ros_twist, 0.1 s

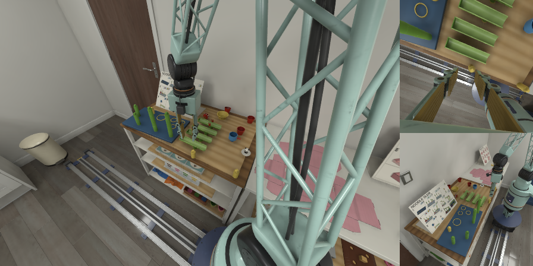R 555 67 177, -2 0 -100, -59 -81 1, 50. Base. Head -20 43. Camera 57 182 666, 69 -25 -68, -34 -94 0

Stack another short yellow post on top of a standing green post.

twist: {linear: {x: -0.056, y: -0.037, z: -0.140}, angular: {x: 0.01, y: -0.11, z: -0.42}}
gripper: {position: 0.050}
cmd_vel: {linear: {x: 0.000, y: 0.000}, angular: {z: 0.00}}
head: {pan: 0.00, tilt: 0.00}
